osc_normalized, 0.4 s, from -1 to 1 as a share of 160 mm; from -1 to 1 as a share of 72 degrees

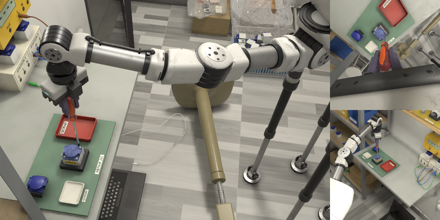R 940 -16 261, 5 -1 -100, -82 -57 -4, 22. Base. Camera 883 662 1066, -18 -59 -79, -96 29 0

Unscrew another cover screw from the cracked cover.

[0.011, 0.003, 0.005, 0.031, -0.009, -0.604, 1.00, 0.000, 0.000, 0.000]
